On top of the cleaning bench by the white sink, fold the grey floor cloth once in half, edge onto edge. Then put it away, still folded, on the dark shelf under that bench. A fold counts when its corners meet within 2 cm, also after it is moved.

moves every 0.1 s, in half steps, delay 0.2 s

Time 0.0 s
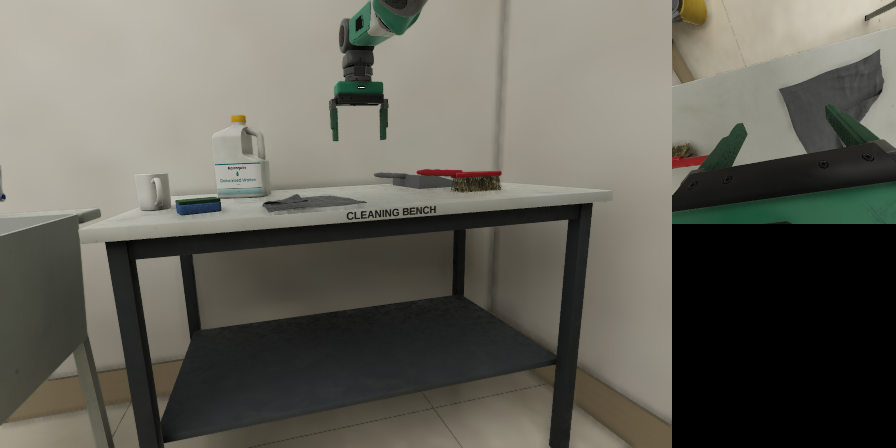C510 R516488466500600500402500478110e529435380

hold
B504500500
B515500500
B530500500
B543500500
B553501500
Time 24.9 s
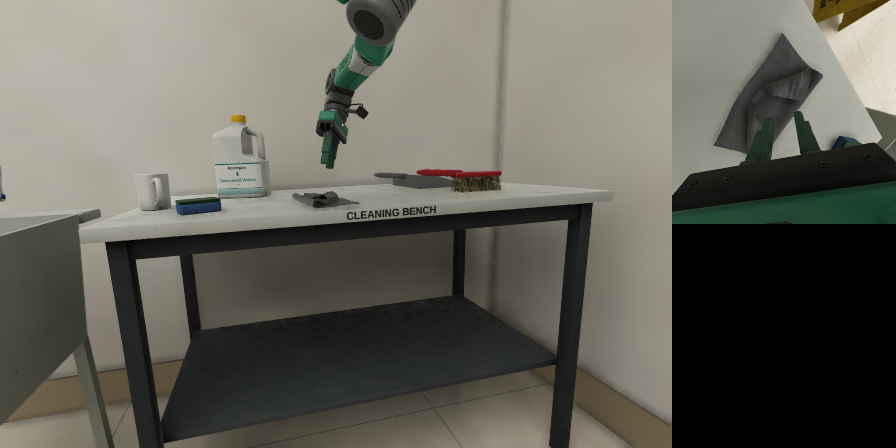C510 R494503484482594471470467410029e524432418

R486500497517468488500
R484500499515468489500
R486500499515466489500
R486500499515466487500
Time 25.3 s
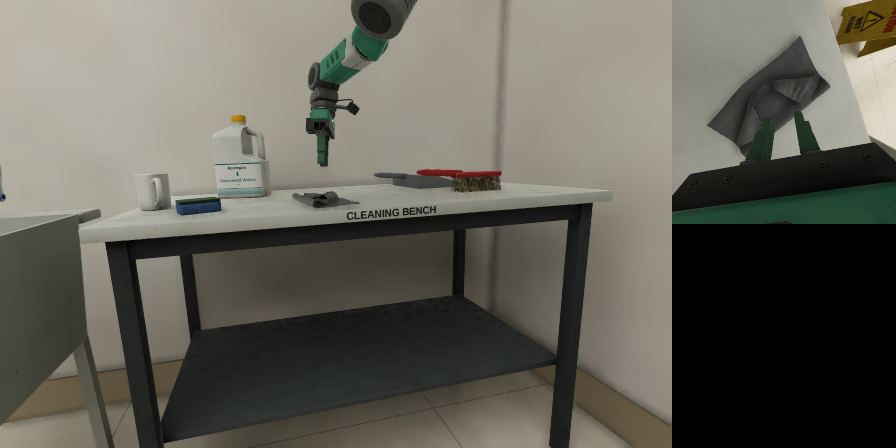C510 R491502484498598481493481402029e527430416

R486500499517468488500
R484500501517468490500
R486500499515470489500
R486500499513472489500
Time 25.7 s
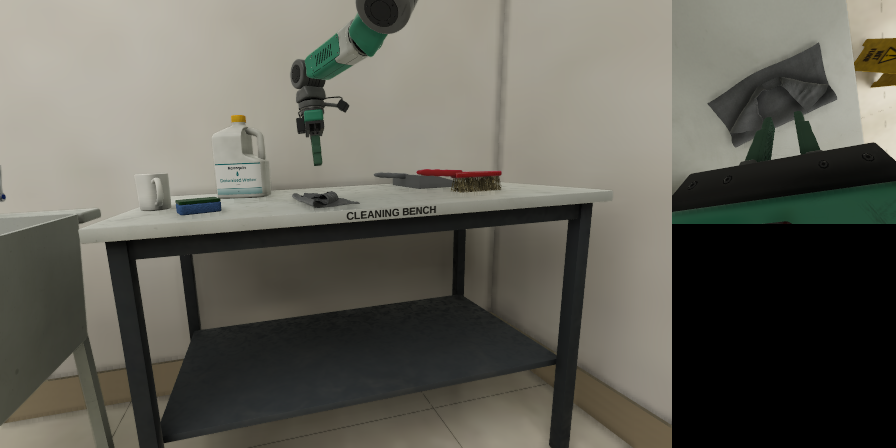C510 R488502484508599492513491401029e528428416

R490500499511478493500
R494500501509486495500
hold
R498500500
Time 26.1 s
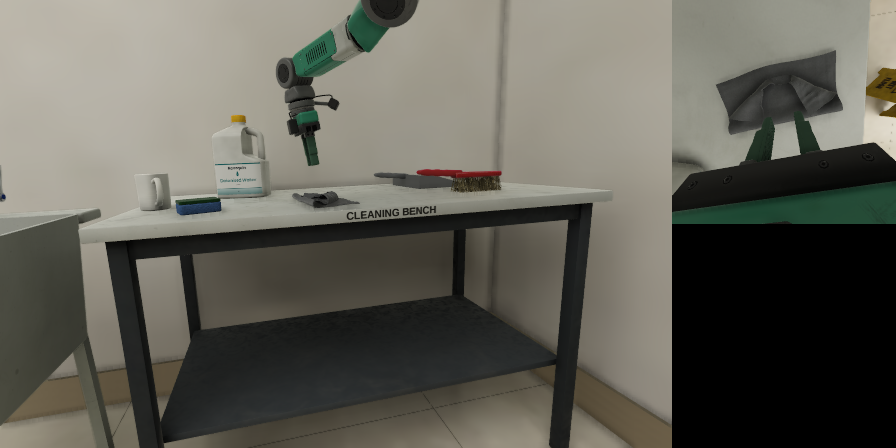C510 R486502483515599504532499405029e530426415

R500500500500498500500
hold
hold
R498518496497502508497
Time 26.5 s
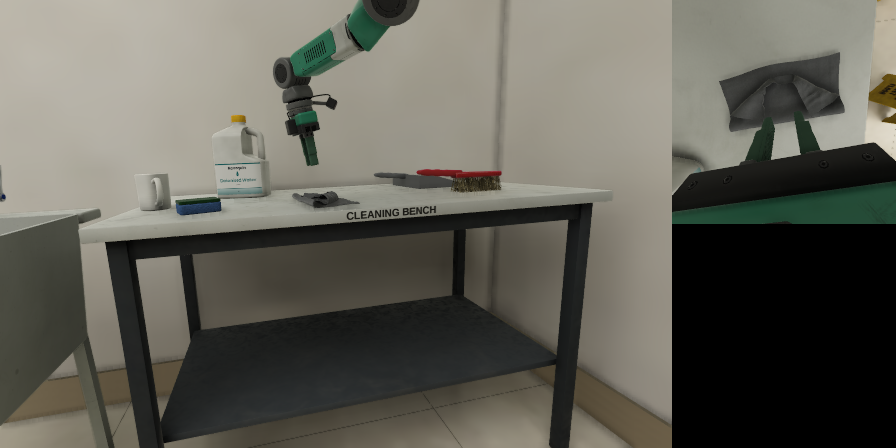C510 R485502483517598506535500406029e530425415

R499540490495502514500
R500560482492500519497
R498572482492498521500
R501574484494500518497
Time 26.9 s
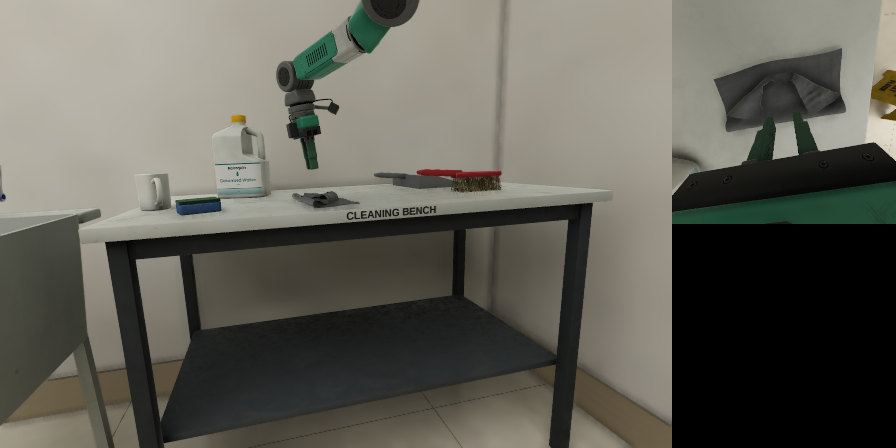C510 R485506483512599504534500406026e530427413

R505566490
R519548488500500504497
R532528485
R540514480500500500497
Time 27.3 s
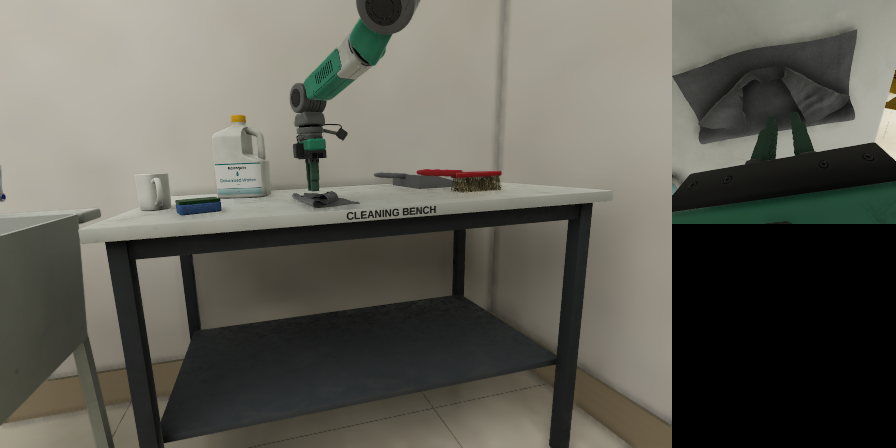C510 R485521479501600500535500406020e527431410

R540506480
R542500478500500500497
R542494480
R536480481500500500497
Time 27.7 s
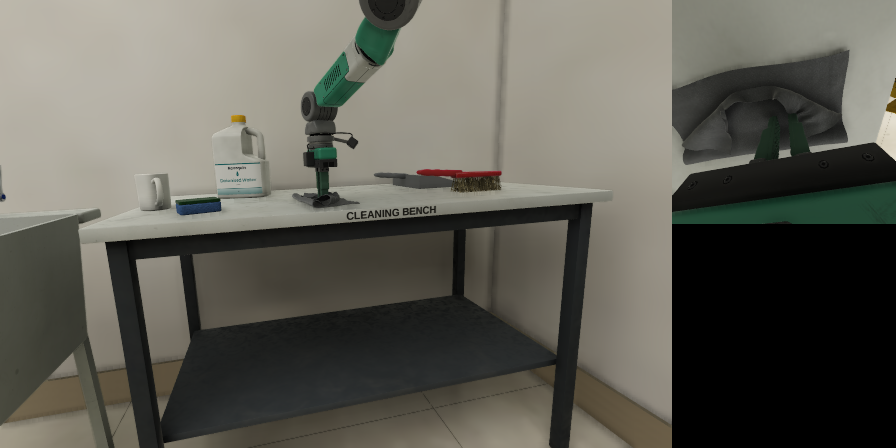C510 R493525476500600500535500406014e529430405

R527464486
R504446504500500500497
R476436526
R448448545
